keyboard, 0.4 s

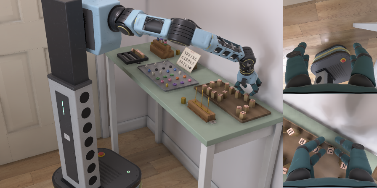R 479 752 1444, 26 88 40, 84 0 -55, 24, tips 19 -20 131, 19 20 131, -19 20 131, -19 -20 131. L -451 1161 1969, 0 100 0, 96 0 30, 112, tips 19 66 131, 19 -66 131, -19 -66 131, -19 66 131. Base. Camera 1626, -1 47 88, 100 1 0

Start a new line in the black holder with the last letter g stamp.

R> f4
